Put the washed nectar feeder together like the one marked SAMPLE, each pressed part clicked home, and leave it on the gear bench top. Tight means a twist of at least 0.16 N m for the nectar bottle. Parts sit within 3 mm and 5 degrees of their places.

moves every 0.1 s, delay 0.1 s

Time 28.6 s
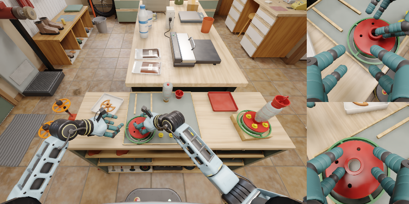C553 R489647330440570538554500584042t519471631i519530631m481529631r481471632e569617249 L460639324554571546565500424036t519526631i519474631m481474631r481526632e411610225 E500553

R571501490500505499500t500502500i500497500m500498500r500502500e545493473 L566508497500510500500e527514521
R572503490499505499500t500508498i500489497m500488497r500511497e546489472 L568510497500510500500e531514521
R572503490499505499500t500498501i500504501m500504501r500495501e546485472 L568510497500511500500e533513522
R572504490499505499500e545482473 L568511497500511500500e534511523
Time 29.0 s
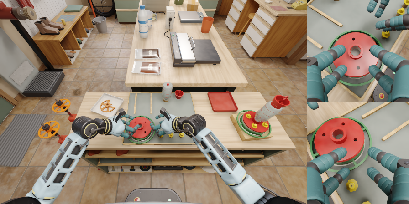C553 R510647328443571541558500582029t519477631i519522630m481522630r481479630e581616240 L480641323558571540557500418036t519526631i519474631m481474631r481526632e418614232 E500553

R573504490500506499500t500496501e543479473 L568511497500511499500e535509524
R572504490500506499500e541477473 L568511497500511499500e536508524
R570505490499505498500e537476475 L568511497501511499500e536506524
R564508491499505498500 L566511497501511500500e537503524
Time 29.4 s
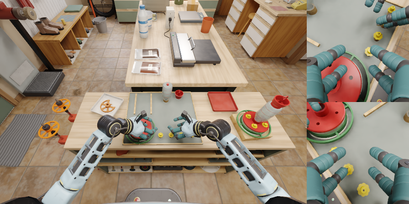C553 R532649325446572544563500578035t519474631i519526631m481525631r481475631e595610232 L501645322562571533547500412036t519526631i519474631m481474631r481526632e428617239 E500553

R550514493 L563513497501511500500e536501523
R534521495500504499500 L557515497500510500500e534499522
R519523497500503499500 L543520498500508499500e525499517
R509521498 L527523498500506499500e516498512
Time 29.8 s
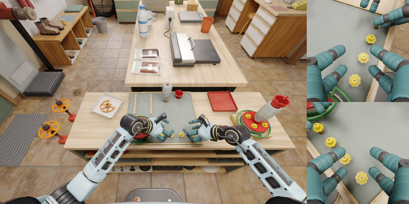C553 R549652323448573545566500575035t519474631i519526631m481526631r481474631e602604226 L521649322566571525536500407036t519526631i519474631m481474631r481526632e439618246 E500553

R503514498 L512524498500504500500e508499506
L504520498
L500514499
R499501499
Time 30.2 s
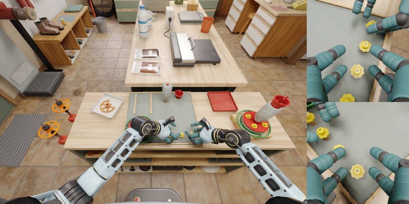C553 R551658322449573546567500574035t519474631i519526631m481526631r481474631e601604225 L528656321567571522531500405036t519526631i519474631m481474631r481526632e443618249 E500553

hold
hold
L499500499
hold
hold
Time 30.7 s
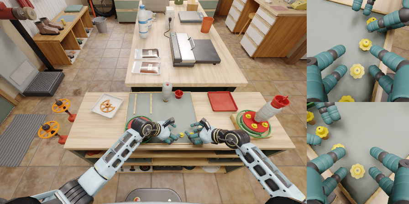C553 R551658322450573546567500574035t519474631i519526631m481526631r481474631e601604225 L528658321567571522531500405036t519526631i519474631m481474631r481526632e443618249 E500553

hold
R498499499
L498499499
hold
R498499499
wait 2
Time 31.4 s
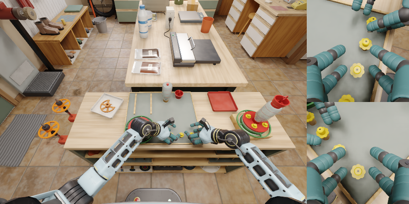C553 R551658322450573546567500574035t519474631i519526631m481526631r481474631e601605225 L527658321567571522531500405036t519526631i519474631m481474631r481526632e443618249 E500553

hold
Lm500508500r500492500
Lm500512500r500488500
Lm500512499r500488499
Lm500513498r500487498
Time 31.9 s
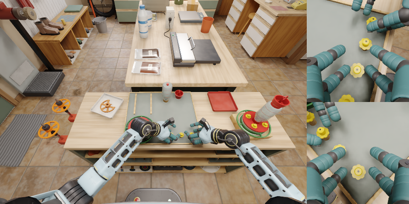C553 R551658322450573546567500574035t519474631i519526631m481526631r481474631e601605225 L527658321567571522531500405036t519526631i519474631m481484631r481517631e443618249 E500553

Lm500512498r500488498
Lm500512497r500487497
Lm500514496r500486496
hold
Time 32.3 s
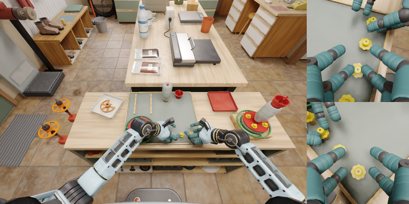C553 R551658322450573546567500574035t519474631i519526631m481526631r481474631e601605225 L527658321567571522531500405036t519526631i519474631m481487632r481513632e443618249 E500553

hold
Rm500491501r500509501
Rm500489500r500511500
Rm500488499r500512499
Rm500487498r500513498
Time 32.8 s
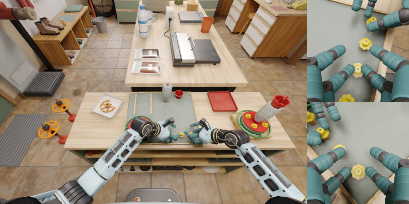C553 R551658322450573546567500574035t519474631i519526631m481518632r481482631e601605225 L527658321567571522531500405036t519526631i519474631m481488632r481513632e443618249 E500553

Rm500488498r500512498
Rm500487497r500512497
Rm500486496r500514496
hold
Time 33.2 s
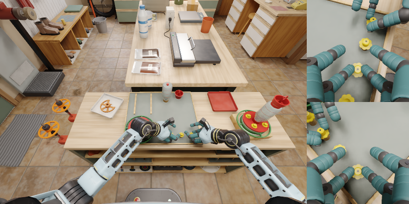C553 R551658322450573546567500574035t519474631i519526631m481513632r481487632e601605225 L527658321567571522531500405036t519526631i519474631m481488632r481512632e443618249 E500553

hold
R499500500 L500490500
L498481501
L488472506500496499500
L474470511500492499500e490501496
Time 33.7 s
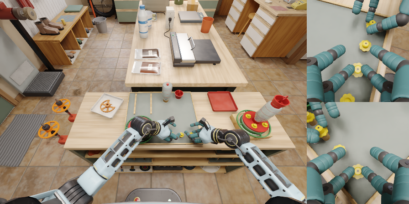C553 R551658322450573546567500574035t519474631i519526631m481513632r481487632e601605225 L527655321567571522531500405036t519526631i519474631m481488632r481513632e443618250 E500553

L461474518500488499500e486501493
L450480522500485500500e483501491
L445486525500483500500e482500491
L442490527500481500500e482500491
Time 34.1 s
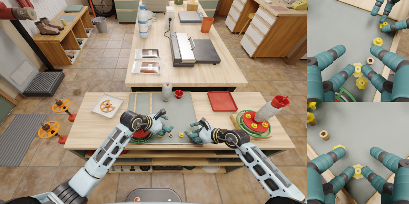C553 R551658322450573546567500574035t519474631i519526631m481513632r481488632e601605225 L516647327564571530542500409036t519526631i519474631m481488632r481513632e439618248 E500553

L443494527500481500500e484499492
L446497525500481500500e486499493
L458503519500484501500e492500493
L472508512500487501500
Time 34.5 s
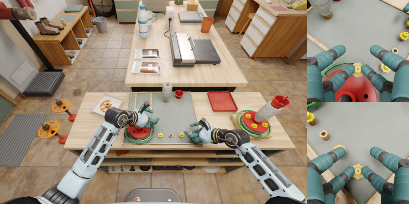C553 R551658322450573546567500574035t519474631i519526631m481513632r481488632e601605225 L499645336557571542560499420036t519526631i519474631m481488632r481513632e434618246 E500553

L485508506
L493505502501496500500
hold
hold
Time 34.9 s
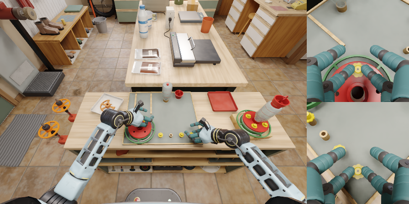C553 R551658322450573546567500574035t519474631i519526631m481513632r481488632e601605225 L493647338553571547566500425036t519526631i519474631m481488632r481513632e433618244 E500553

hold
hold
L499503500499500500500
L498506500
L498510500
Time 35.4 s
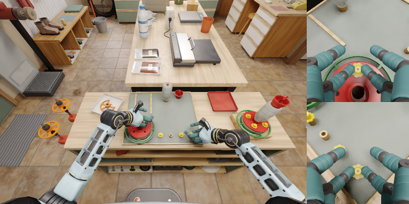C553 R551658322450573546567500574035t519474631i519526631m481513632r481488632e601605225 L493648339553571547566500425036t519526631i519474631m481488632r481513632e433618243 E500553

L498512500499500500500
L499513500
L499513500
L499513499
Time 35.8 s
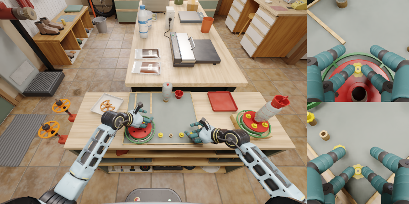C553 R551658322450573546567500574035t519474631i519526631m481513632r481488632e601605225 L493651339553571546566499425036t519526631i519474631m481488632r481513632e432618244 E500553

L499513499
L499513499
hold
L499507499499500500500
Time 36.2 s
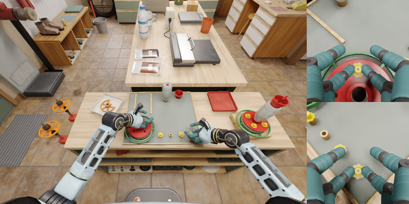C553 R551658323450573547567499574035t519474631i519526631m481513633r481488632e601605226 L493653340553571547567499425036t519526631i519474631m481488632r481513632e432618245 E500553

L499503499
L499498499e503501498
L499495499
hold
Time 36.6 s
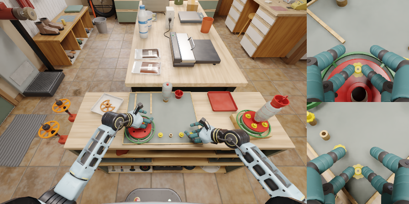C553 R551658322450573546567500574035t519474631i519526631m481513632r481488632e601605225 L493652339553571546566499425036t519526631i519474631m481488632r481513632e432618244 E500553

L500496499
hold
hold
hold
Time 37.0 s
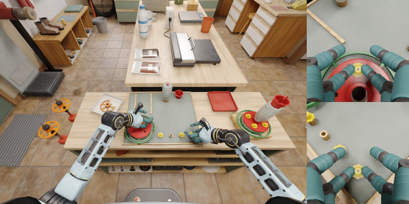C553 R551658322450573546567500574035t519474631i519526631m481513632r481488632e601605225 L493651339553571546567498425036t519526631i519474631m481488632r481513633e433618243 E500553

hold
L499500500
L499502500
hold
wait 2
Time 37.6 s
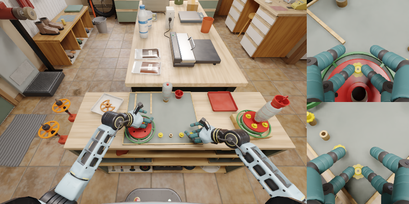C553 R551658322450573546567500574035t519474631i519526631m481513632r481488632e601605225 L493652339553571546567498425036t519526631i519474631m481488632r481513633e433618244 E500553

hold
Lm500489500r500511500
Lm500491499r500509499
hold
Lm500494499r500506499
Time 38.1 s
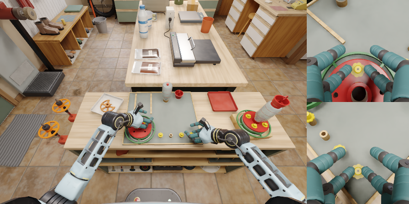C553 R551658322450573546567500574035t519474631i519526631m481513633r481488632e601605225 L493652339553571546567499425036t519526631i519474631m481480632r481520632e433618244 E500553

Lm500498500r500502500
Lr500500499
Lm500501500
hold
Lr500499500
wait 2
R499489499 L498492498
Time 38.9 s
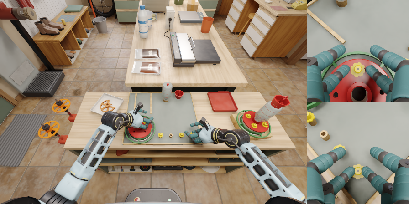C553 R551658322450573546567500574035t519474631i519526631m481513632r481488632e601605225 L493652339553571546567499425036t519526631i519474631m481479631r481521631e433618244 E500553

R499477499 L495484497
R496462500 L482480492
R490453501500499500500 L468481487e479497485
R474454505500497500500 L454486481500499500500e471495478
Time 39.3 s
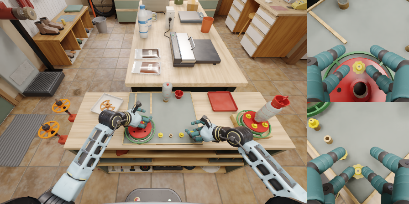C553 R550651322450573546567500574035t519474631i519526631m481513632r481488632e603603225 L490648338553571546567499425036t519526631i519474631m481479631r481521631e431618243 E500553

R458463508500495500500 L446489479e466492473
R443476511500494500500 L442492478e463489471
R435486513500493500500 L441494478e464486470
R430492514500492501500 L444495478e466484471
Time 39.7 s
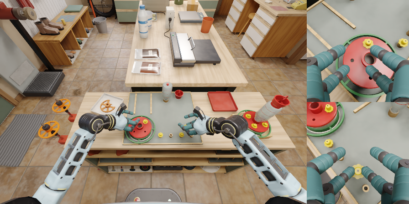C553 R538640325448573544564500577035t519474631i519526631m481513632r481488632e601605231 L474644332553571547567499426036t519526631i519474631m481479631r481521631e422616235 E500553

R428496514500492501500 L448496479500500500500e470484472
R427498514501492501500 L457496482
R426498513501492500500e452514538 L467497486
R426498513501491500500e450510538 L479498492
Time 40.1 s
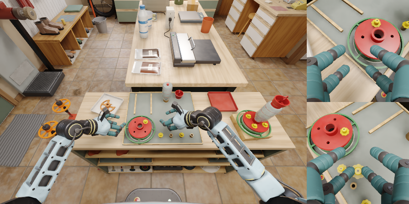C553 R516639330444573539557500582035t519474631i519526631m481513632r481488632e590612244 L459643326553571547568499426036t519526631i519474631m481479631r481521631e412611227 E500553

R427499513500491500500e449506537
R428500514500492501500e449502536
R430502513500492501500e450497534
R434507512501492501500e454494530
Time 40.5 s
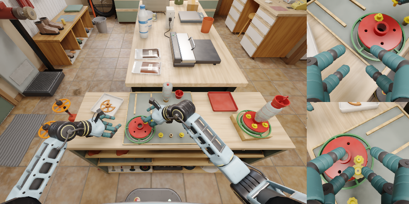C553 R494639335441573534550500587035t519474631i519526631m481513632r481488632e575615255 L455643324553571547568498426036t519526631i519474631m481479631r481521631e410609224 E500553

R442513510501492500500e459492525
R460520506501493500500e471494516
R478523503
R492519500500497501500
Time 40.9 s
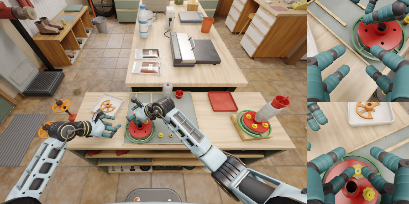C553 R477643338438573529543500591035t519474631i519526631m481513632r481488632e562613264 L455643324553571547568498426036t519526631i519474631m481479631r481521631e410609224 E500553

hold
hold
hold
hold
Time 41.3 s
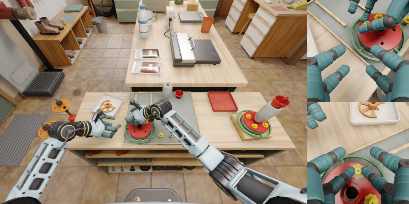C553 R475647338437573528541500591035t519474631i519526631m481513632r481488632e560612265 L455643324553571547568498426036t519526631i519474631m481479631r481521631e409609224 E500553

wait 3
R502500499 L502499499
R503500499
hold
hold
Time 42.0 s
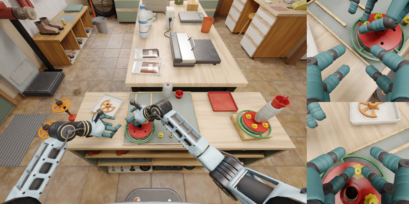C553 R476647338437573528541500591035t519474631i519526631m481513632r481488632e560612264 L455643324553571547568498426036t519526631i519474631m481479631r481521631e410609224 E500553

hold
hold
R501503499
R501506499
R501510499
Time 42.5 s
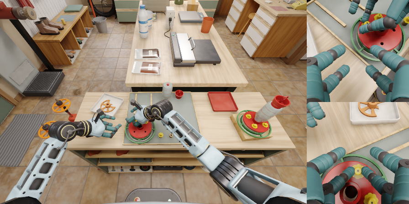C553 R476648338437573528541500591035t519474631i519526631m481513632r481488632e560613264 L455643324553571547568498426036t519526631i519474631m481479631r481521631e410609224 E500553

R501512499
R501512499
R501512499
R501512499
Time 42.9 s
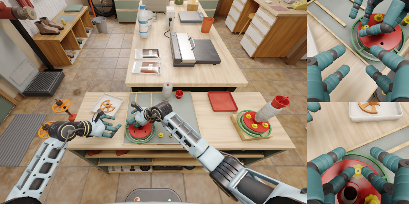C553 R476652338437573528541500591035t519474631i519526631m481513632r481488632e560613264 L455643324553571547568498426036t519526631i519474631m481479631r481521631e410609224 E500553

R501513499
R501513499 L501500499
R501512499
R501507499
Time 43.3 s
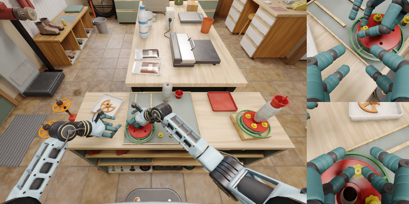C553 R476653339437572529541500591035t519474631i519526631m481513632r481488632e560613265 L455643325553571547568499426036t519526631i519474631m481479631r481521631e409609225 E500553

R501503499
R501499500
R501495499
R501495499
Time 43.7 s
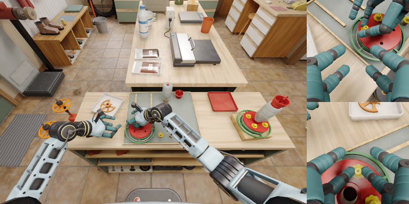C553 R476652338437573528541500591035t519474631i519526631m481513632r481488632e560613265 L455643324553571547568498426036t519526631i519474631m481479631r481521631e410609224 E500553

hold
hold
hold
hold
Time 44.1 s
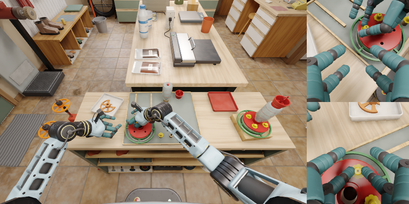C553 R476651338437573528541500591035t519474631i519526631m481513632r481487632e561612264 L455643324553571547568498426036t519526631i519474631m481479631r481521631e410609224 E500553

hold
R501500499
R501502499
Re496501498
hold
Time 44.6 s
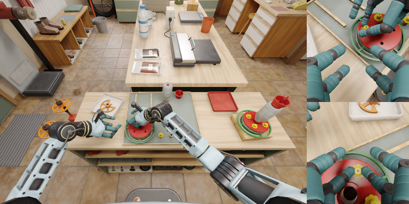C553 R476652338437573528541500591035t519474631i519526631m481513632r481487632e560613264 L455643324553571547568498426036t519526631i519474631m481479631r481521631e410609224 E500553

hold
hold
hold
Rm500506500r500494500
Rm500510500r500490500
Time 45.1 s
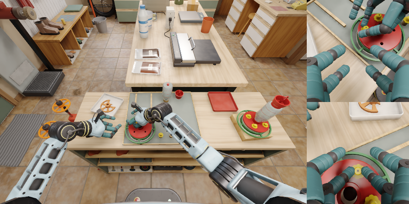C553 R476652338437573528541500591035t519474631i519526631m481513632r481487632e560613264 L455643324553571547568498426036t519526631i519474631m481479631r481521631e410609224 E500553

Rm500509499r500491499
Rm500509499r500492499
Rm500503499r500498499
Rm500500499
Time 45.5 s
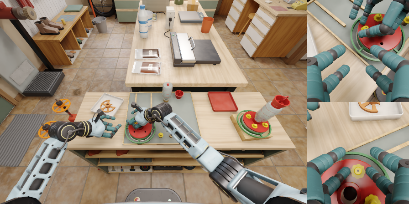C553 R476652338437573528541500591035t519474631i519526631m481523632r481478632e560613264 L455643324553571547568498426036t519526631i519474631m481479631r481521631e410609224 E500553

Rm500498500
Rm500498500r500501500
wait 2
R502489499
R506479498500501500500 L502498499
R521474494500503500500 L505491499
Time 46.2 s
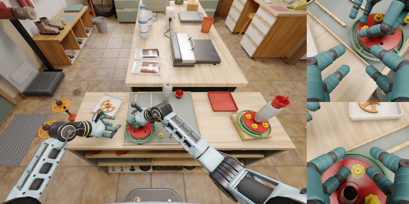C553 R476651338437573528541500591035t519474631i519526631m481521631r481478631e560613264 L455643324553571547568498426036t519526631i519474631m481479631r481521631e410609224 E500553

R539477489500505500500 L511484499500502500500
R555485485500507500500e540507474 L528486498500505500500
R565491482500508500500e545506467 L546493497500509501500
R570496482500508500500e547503463 L561503497500511501500e520513521
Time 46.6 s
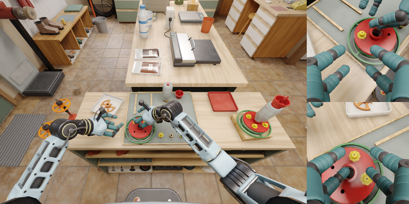C553 R488644335439573532546500589035t519474631i519526631m481521631r481479631e568614260 L460639324554571545566498425036t519526631i519474631m481479631r481521631e410609225 E500553

R572498481500508499500e549498461 L568509497501513501500e525515524
R573500481500508499500e549493461 L571512496501514500500e529514525
R573500480500509499500e549489460 L573513496501515500500e531513526
R571501480500509500500e547484459 L573514495500515500500e533512527
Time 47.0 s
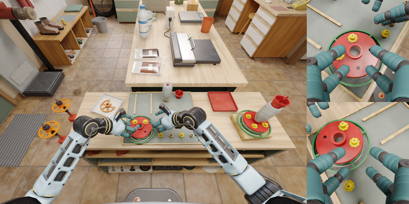C553 R512643329443573538555500584035t519474631i519526631m481521631r481479631e586614245 L483643323560571537553499415036t519526631i519474631m481479631r481521631e418615234 E500553

R569504481500509500500e544481460 L573515495500515500500e535510528
R563511483500509500500e536481462 L571516496500514500500e536508527
R555519485500509499500 L566518496501514500500e534505526
R537528490500508499500 L551522497501512500500e527503521
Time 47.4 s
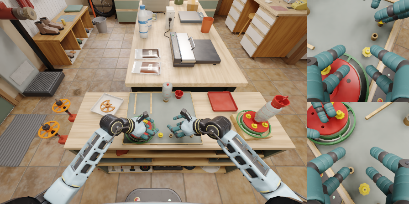C553 R530645324446573542562500579035t519474631i519526631m481521631r481479631e596609235 L502647322564572528541499409036t519526631i519474631m481479631r481521631e426617241 E500553

R521534494500506499500 L535526497501510500500e519501515
R508532497500504499500 L518526498500507500500e511501509
R502526498 L508523498
R500516498 L502515499
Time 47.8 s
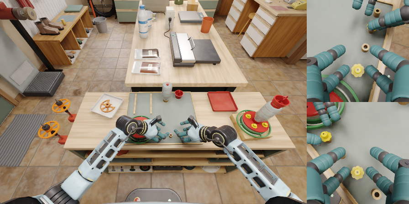C553 R537655322449573546567500575035t519474631i519526631m481521631r481479631e598607229 L514655321566572522531500405036t519526631i519474631m481479631r481521631e433618246 E500553

hold
hold
hold
hold
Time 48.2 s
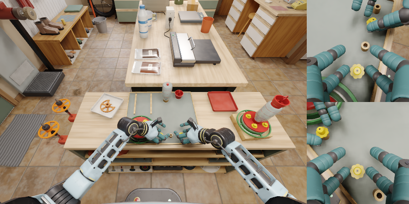C553 R538658322450573546567500574035t519474631i519526631m481521631r481479631e598608228 L514658321566572521531500405036t519526631i519474631m481479631r481521631e434618246 E500553

hold
hold
R498500500 L499500499
L498500499
R498499500
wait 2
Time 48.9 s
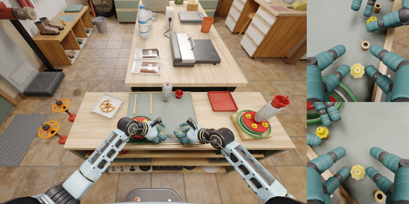C553 R537658322450573546567500574035t519474631i519526631m481521631r481479631e597608228 L514658321566572521531500405036t519526631i519474631m481479631r481521631e434618246 E500553

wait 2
Lm500512499r500489499
hold
Lm500513498r500488499
Lm500511497r500489498
